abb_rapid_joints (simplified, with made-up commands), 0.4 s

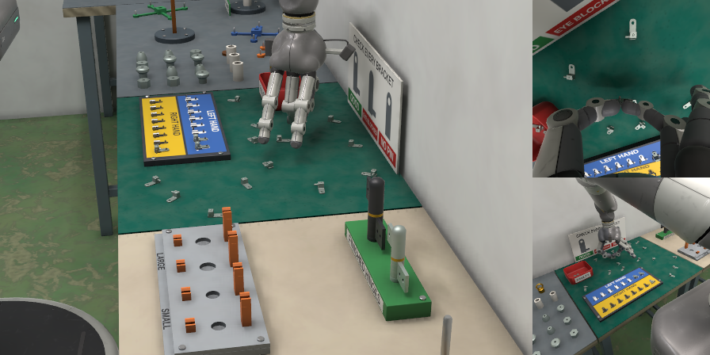R joints -28 63 -47 84 35 65 62, 691 -22 817, 1 0 -100, -41 -91 0, 1, tips 0 -14 158, 30 115 165, 0 10 160, -30 117 163. Torso joints 757. Camera 521 -1571 1446, 6 90 -43, 100 -8 -2
MoveAbsJ [-27.9,63.3,-47.4,84.4,34.9,65.2,62.5], v10, fine, tool0;
g_MoveTo 1.0;
Set_thumb [0.0,-14.0,158.2];
Set_index [30.3,115.2,164.5];
Set_middle [0.0,10.3,160.3];
Set_ring [-30.3,117.0,163.1];
Set_torso [757.3];

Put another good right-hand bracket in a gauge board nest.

MoveAbsJ [-26.7,48.6,-37.9,105.8,30.8,47.2,23.2], v300, fine, tool0;
g_MoveTo 0.0;
Set_thumb [0.0,-12.5,156.7];
Set_index [30.3,111.4,166.8];
Set_middle [0.0,7.8,158.6];
Set_ring [-30.3,111.4,167.3];
